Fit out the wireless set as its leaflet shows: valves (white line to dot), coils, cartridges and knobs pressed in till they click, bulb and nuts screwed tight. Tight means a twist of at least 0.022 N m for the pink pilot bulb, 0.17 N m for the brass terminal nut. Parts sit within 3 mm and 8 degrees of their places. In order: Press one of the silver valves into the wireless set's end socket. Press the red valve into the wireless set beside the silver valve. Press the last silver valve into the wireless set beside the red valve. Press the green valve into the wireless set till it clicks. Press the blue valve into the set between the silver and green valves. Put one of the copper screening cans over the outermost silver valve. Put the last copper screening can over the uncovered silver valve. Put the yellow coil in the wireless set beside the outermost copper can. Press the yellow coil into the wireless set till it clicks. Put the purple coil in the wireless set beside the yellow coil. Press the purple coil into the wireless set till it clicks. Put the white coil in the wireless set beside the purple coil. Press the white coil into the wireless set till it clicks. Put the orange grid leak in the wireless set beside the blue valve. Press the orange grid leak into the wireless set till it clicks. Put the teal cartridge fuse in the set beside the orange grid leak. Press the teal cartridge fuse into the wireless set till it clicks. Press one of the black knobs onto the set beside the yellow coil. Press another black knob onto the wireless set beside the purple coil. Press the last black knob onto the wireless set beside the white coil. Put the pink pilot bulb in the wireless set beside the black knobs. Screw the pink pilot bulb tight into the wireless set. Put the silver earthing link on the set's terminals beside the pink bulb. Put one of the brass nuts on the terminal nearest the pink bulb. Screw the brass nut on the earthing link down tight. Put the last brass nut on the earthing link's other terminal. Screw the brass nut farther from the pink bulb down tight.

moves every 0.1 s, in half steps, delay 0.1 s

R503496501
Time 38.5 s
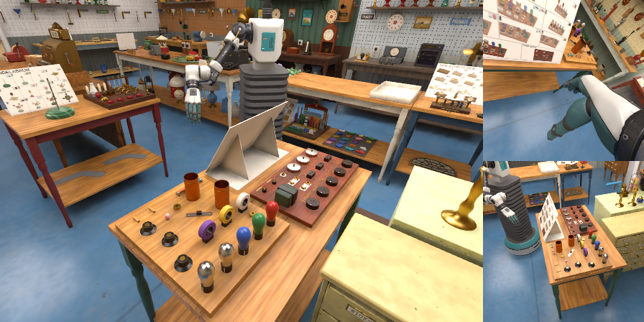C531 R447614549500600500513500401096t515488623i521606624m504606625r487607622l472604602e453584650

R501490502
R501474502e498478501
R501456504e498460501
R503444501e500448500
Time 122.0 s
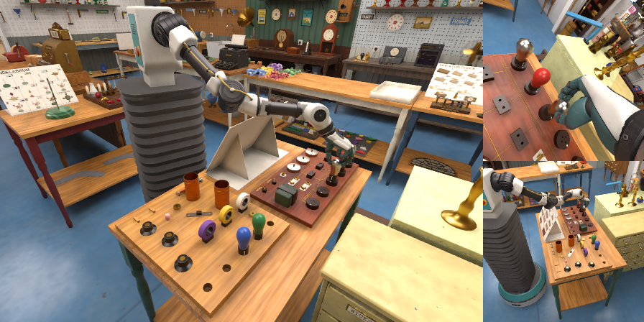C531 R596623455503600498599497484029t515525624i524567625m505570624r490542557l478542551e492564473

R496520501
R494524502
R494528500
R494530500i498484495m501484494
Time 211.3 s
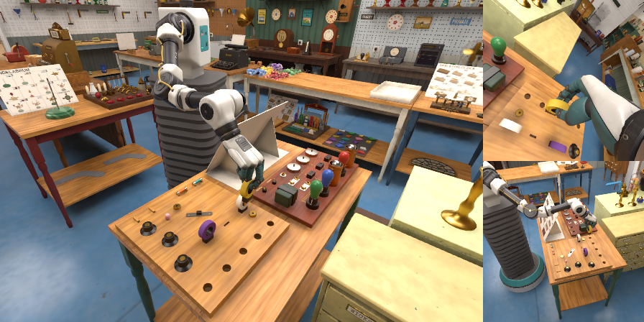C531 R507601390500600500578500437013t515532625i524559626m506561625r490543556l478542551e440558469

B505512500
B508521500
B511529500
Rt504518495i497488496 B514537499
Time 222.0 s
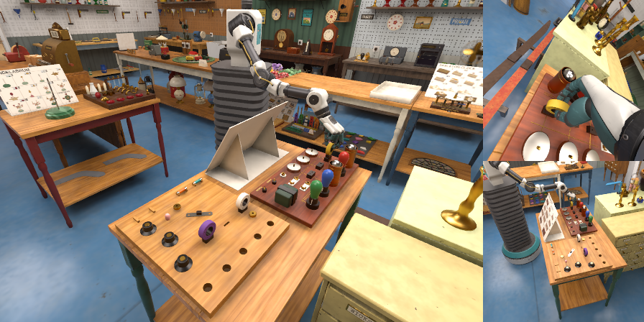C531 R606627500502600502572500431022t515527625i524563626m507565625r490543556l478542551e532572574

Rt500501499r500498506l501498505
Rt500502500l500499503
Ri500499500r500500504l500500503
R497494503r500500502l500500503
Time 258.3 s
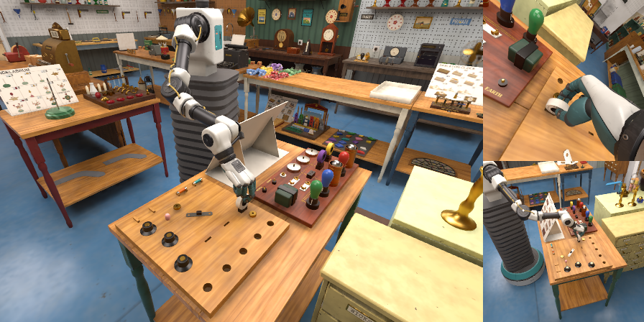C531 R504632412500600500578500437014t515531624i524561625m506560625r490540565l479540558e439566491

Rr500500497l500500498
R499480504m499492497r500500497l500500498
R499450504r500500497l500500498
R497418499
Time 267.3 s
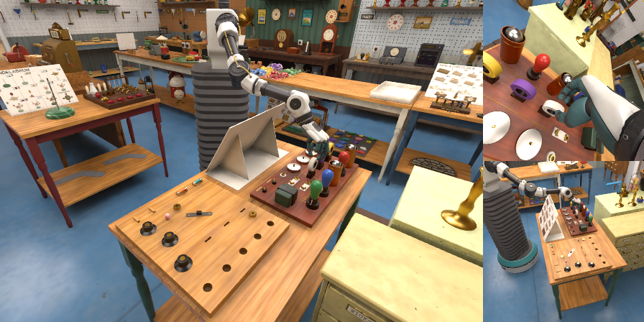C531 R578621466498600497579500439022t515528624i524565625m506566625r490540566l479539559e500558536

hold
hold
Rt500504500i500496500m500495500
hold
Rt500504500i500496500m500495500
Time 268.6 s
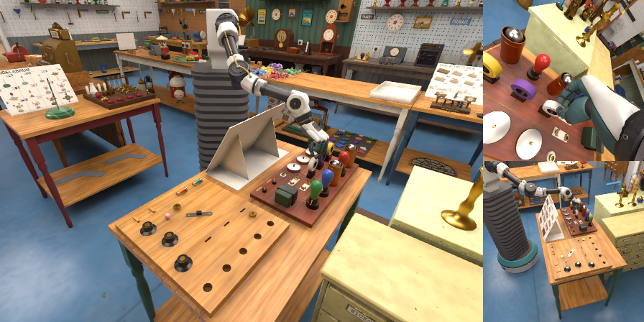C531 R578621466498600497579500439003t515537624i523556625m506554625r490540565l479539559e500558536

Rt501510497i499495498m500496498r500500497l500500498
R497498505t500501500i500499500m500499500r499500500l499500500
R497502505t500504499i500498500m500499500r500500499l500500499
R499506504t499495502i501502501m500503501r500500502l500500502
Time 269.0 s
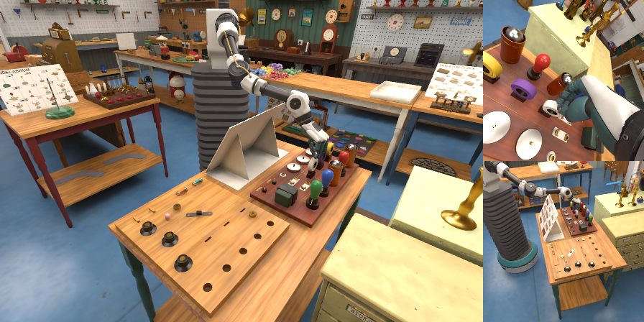C531 R578621466498600497579500439000t516542623i523554625m506553624r490540565l478539558e500558536

R499506504m500503501
R497508505
R496514506t500496501
R496518506t500495501
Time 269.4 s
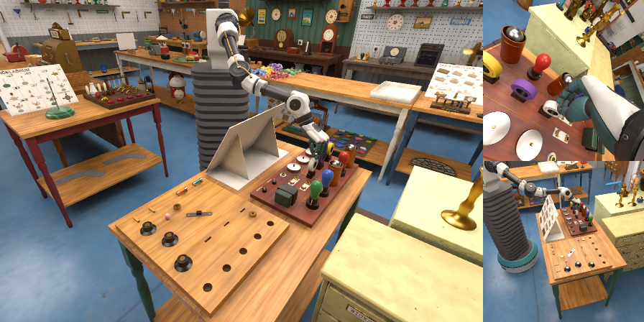C531 R578622466498600497580500439000t515541624i524555625m506555625r490540566l478539560e501558537

R496522506
R497526503t500494502m500502501
R496532506t500494502
R496532506t500493502
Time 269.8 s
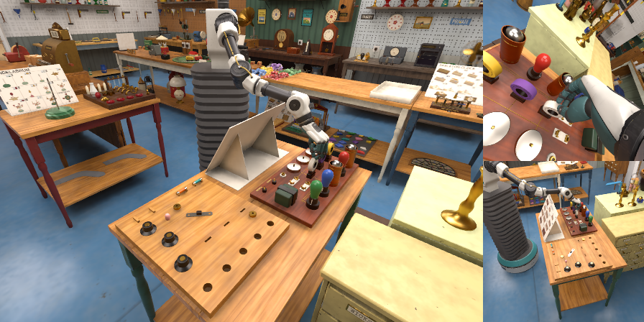C531 R578622466498600496580499439000t515541623i524556625m506555625r490540566l478539560e503559537

R496532506
Rt501492503m501503502
Rt501492503
Rt501498501i499498500m500500501l501500499
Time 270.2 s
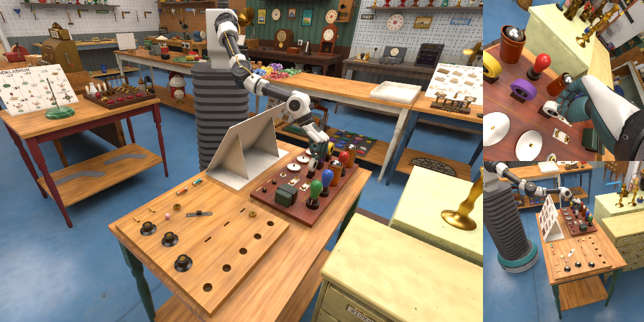C531 R578622466498600496580499439000t515540624i524556625m506555625r490540566l478539560e505559538

R504502499500500500500t501505499i499496499m500497499r500500498l501500498
Rt501507497m500497498r500500497l501500497
Rt501508497r500500497
Rt500506498r500500497l501500497
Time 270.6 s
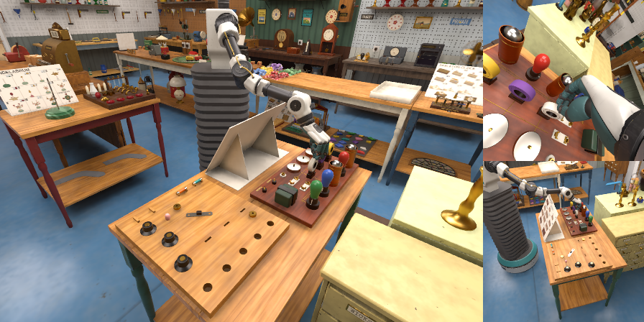C531 R579622465498600496580499439000t516542623i523553625m506552624r490540564l479539557e505559538

Rr500500497
Rr500500497l500500498
R497498505t500482502i501513501m500514502r500501504l500501503
R497496505t500476502i501514501m500516502l499501504
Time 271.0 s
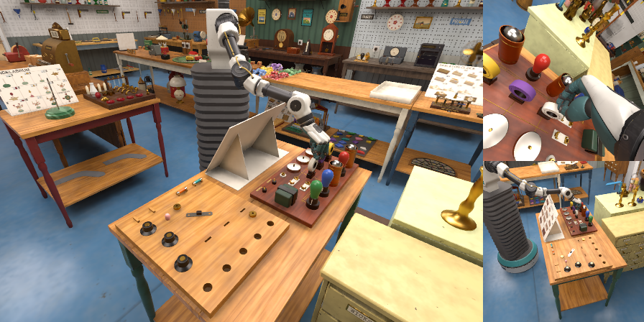C531 R579622465498600496580499439000t515543623i523554625m507553624r490540561l479539555e504559538

R496482506t500474501i500513500
R492456509501498502500t500480500r500500502l500500501
R497436522501490502500t500498500i500502500
R503442547503478503500t500506500l501499500
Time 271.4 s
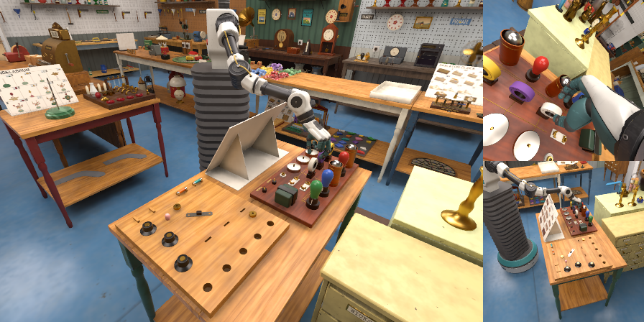C531 R579617466498600496580500440037t515516624i524568625m507569626r490541566l478540559e500557536

R523460562506474504500t500508500
R554472560506476504500l500499501
R575480549503480503500
R578486539503484503500
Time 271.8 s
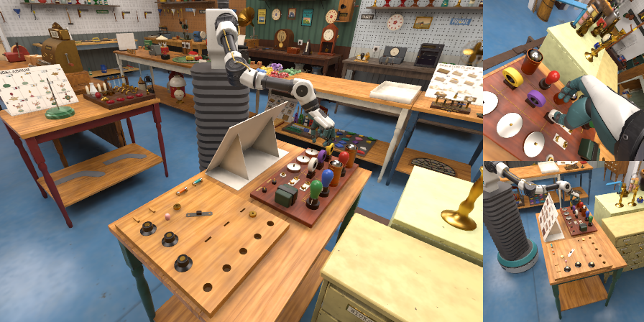C531 R585610477496600499589503454029t515524624i524568625m507569626r490540566l479539559e497554533

R562490528503488503500
R534492518
hold
hold
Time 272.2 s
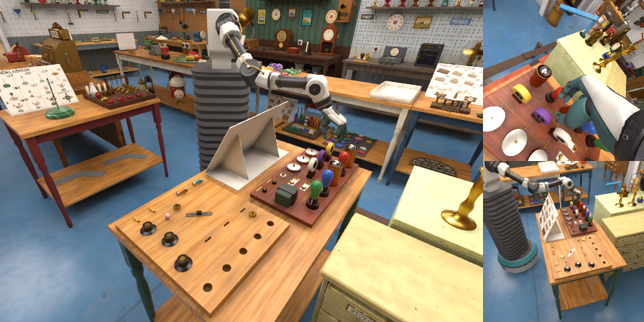C531 R596609481494600500592506461029t515524624i524568625m507569626r490540566l478539560e513557540

hold
hold
hold
B499499498
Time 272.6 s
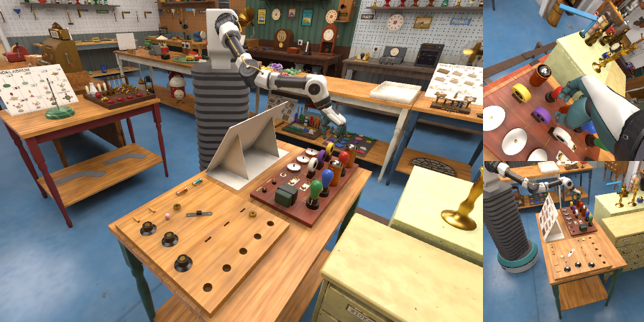C531 R596609481494600500592505461029t515524624i524568625m507569626r490540566l478539560e513557540

B494495489
B488489477
B482483465
B478479457
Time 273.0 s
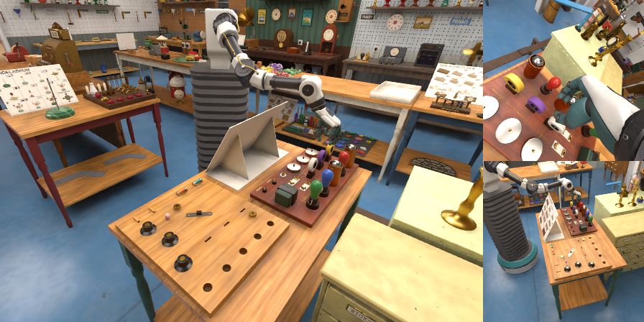C531 R585609473494600500590506456029t515524624i524568625m507569626r490540566l478539560e507557537

B475477453
B474477452
B476479454
B480482461
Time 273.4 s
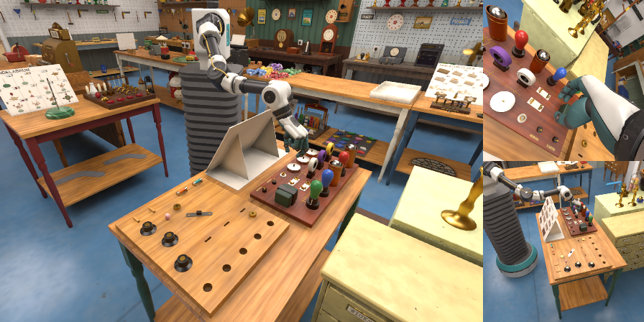C531 R546609449494600501582505444029t515524624i524568625m507569626r490540566l478539560e480557524

B485486471
B491492483
B496496492
B496494490
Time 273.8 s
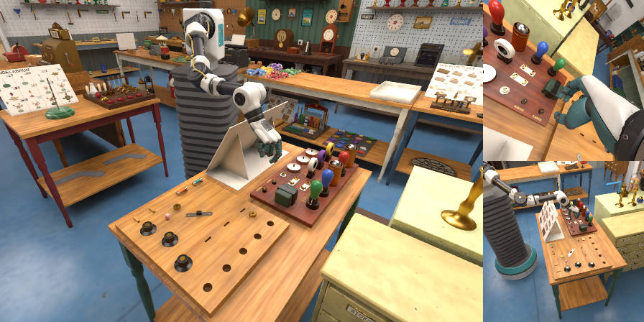C531 R525609440495600502578505438029t515524624i524568625m507569626r490540566l478539560e462557519

B493488480
B488481469
B484475461
B482473456
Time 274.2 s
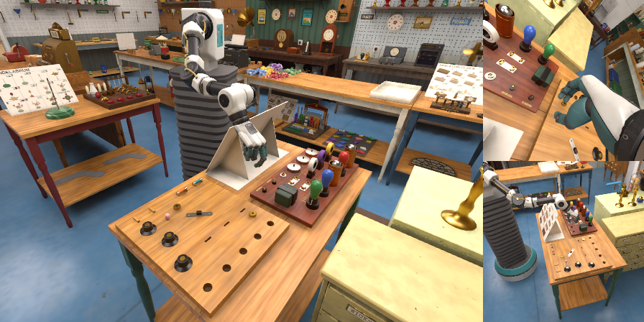C531 R508609431494600502573506432029t515524624i524568625m507569626r490540566l478539560e451557515

B481472455
B482474458
B485477463
B489483471
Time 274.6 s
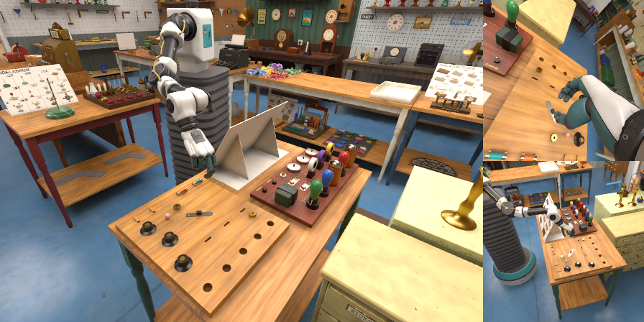C531 R468609416495600503564505423029t515524624i524568625m507569626r490540566l478539560e424557507

B493489481
hold
hold
B500500500
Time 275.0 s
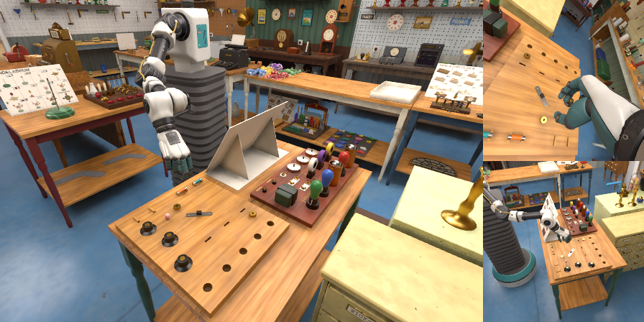C531 R455609413495600503560505420029t515524624i524568625m507569626r490540566l478539560e412557506

Rt500499501i500503501m500499499
Rt499491502i498512502m499489492
Rt499478502i496525501m498481476
Rt500469499i493530498m500478459
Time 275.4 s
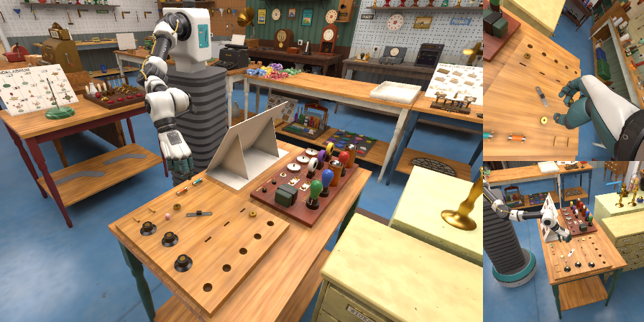C531 R455609413495600503560506420035t515519626i523577627m505561620r490540566l478539560e412557505

Rt500474497i494523496m502488466
Ri495511497m501496480
Rt500494498m500498492
Ri499503499m500499494
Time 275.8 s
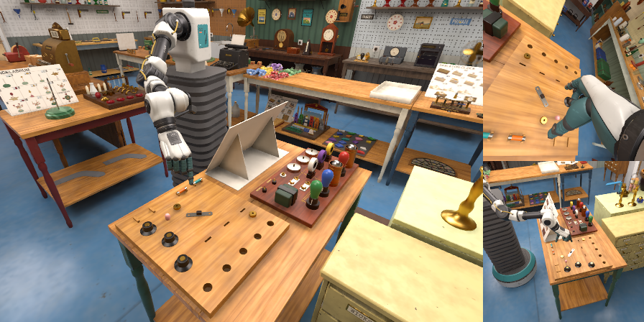C531 R455609413495600503560505420069t515489623i515604624m506544579r490540566l478539560e412557505

Rm500500496
hold
hold
R493512523502494499500t500516502i500490502
R487532542503488501500t500517502i500488502
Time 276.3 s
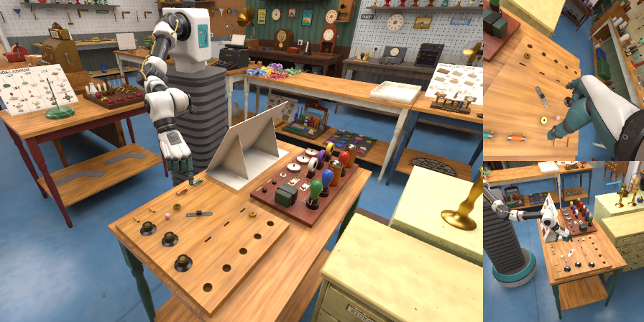C531 R455609413495600503560505420072t515488623i515606624m506543575r490540566l478539560e412557505

R477550558503484501500t500515501i500486501
R474554561504482501500t500510500i500489500
R474554561504482501500t500512500i500490500
R479550558504482501500t500513500i500489500
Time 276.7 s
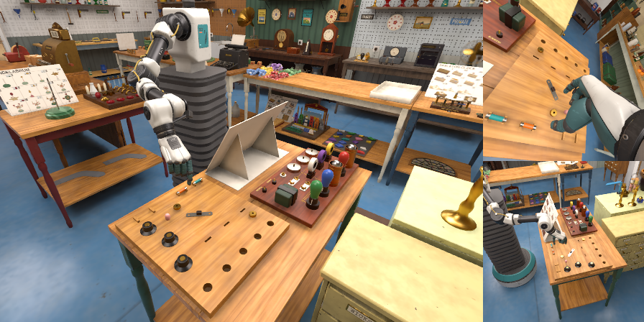C531 R451618422494600504568507427044t515507625i515589626m506543575r490540566l478539560e400559509

R483542550504484501500t500510500i500489500
R485536543504488501500t500509500i500489500
R488526534502490499500t500499499i500498499
R490520527502492499500t501506499i501492499m500500498r500500499l501500499
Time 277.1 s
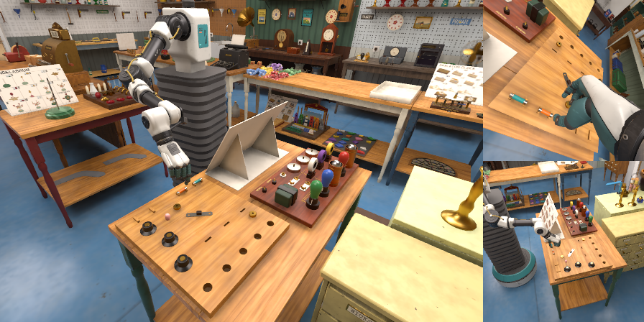C531 R447628432492600506575510435023t515520625i515575626m506543575r490540566l478539560e392560512

R495508516t500500499i500498500m500501500r499500500l501500500
R499502509t500507499i500492499m500500499r500500499l500500499
Rt500502500i500498500m500500501r500500501l500500501
Rt500504500i500496499m499500500r500500499l500501500
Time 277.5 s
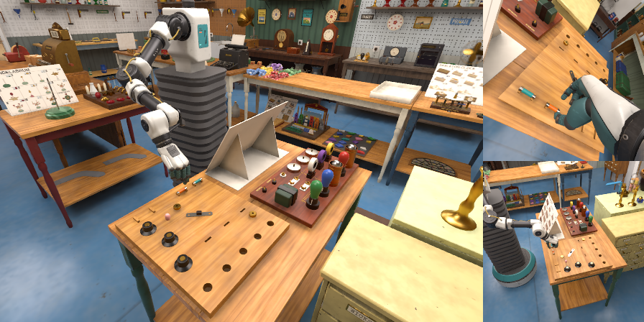C531 R446631436493600507578510438018t515524624i515569625m506543574r490540566l479539559e389559513

Rt500500501i500501501m500500501r500500501l500500501
Rt500503500i500496500m500500499r500500499l500500499
Rt500499500i500502500m500500501r500500501l501500500
Ri500501500
hold
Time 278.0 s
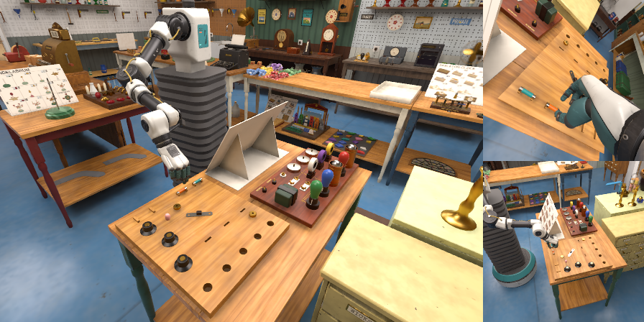C531 R446631436493599507578510438013t515527624i516567625m506543574r490540566l479539559e389559513

Ri499501500
hold
R501496502r500500499
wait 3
R501516502
R498536501499500503500
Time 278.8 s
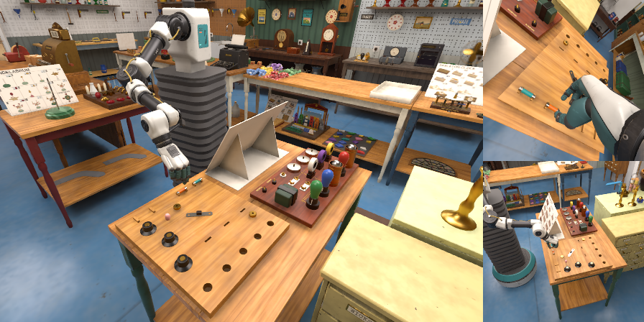C531 R446631435493600507578510438015t515526624i515569625m506543575r490540566l479539560e389560513

R499546503
R501542502
R501534502500502500500
R501528502
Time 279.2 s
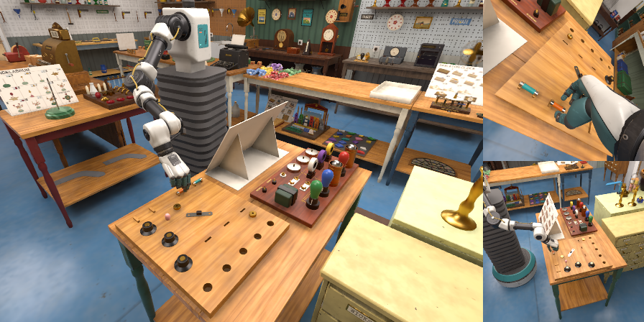C531 R446641435492599507577511438015t515526624i515569625m506543575r490540566l479539560e395565515

R501512502
hold
hold
Rt500503500i500497500
hold
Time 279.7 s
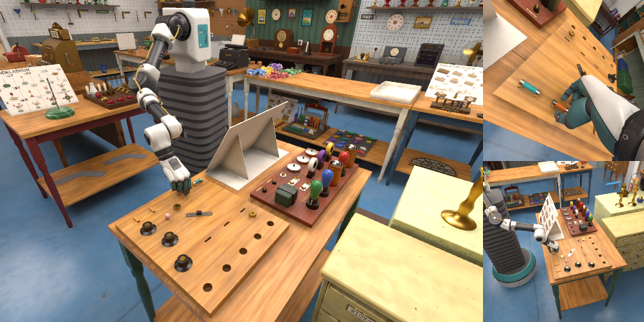C531 R446643435492599507577511437015t515526624i515568625m506543575r490540566l479539560e398567515

Rt500503500i500496500
Rt500503500i500496500
Ri500496500
Rt500503500i500496500
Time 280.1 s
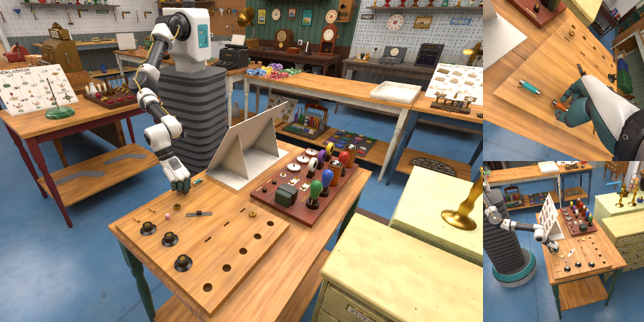C531 R446644435492599507577511437009t515530624i515564625m506543575r490540566l479539560e398567515

Ri500496500
Rt500503500i501496500
Rt500503500i501496500
Ri500496500
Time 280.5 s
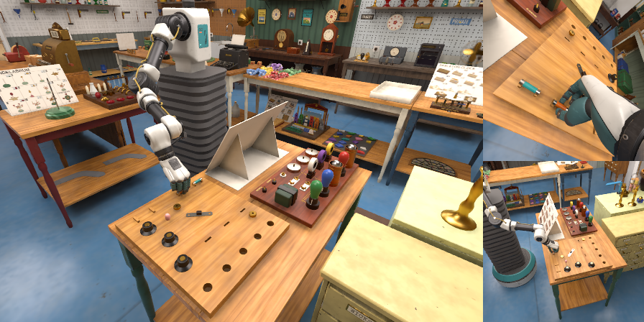C531 R446644435492599507577511437003t515533624i516559625m506543575r490540566l479539560e398567515

Ri500499500
Rt500503499i500497498m500500499
Rt500507498i501493497m500500497r500500497l500500498
Rt501510497i502490497
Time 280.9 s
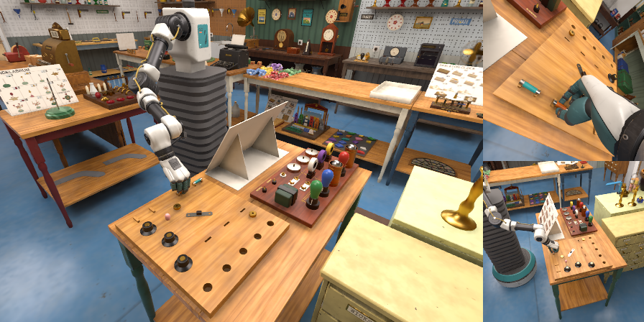C531 R446643435492599507577511437002t515534624i516557625m506543574r490540566l479539559e398567515

Rm500500497r500500497l500500497
Rt501510497m500500497r500500497
R499492504t501511497i501490497m500500497r500500497l501501498
R499466503499496503500m500500497r500500497l501501498
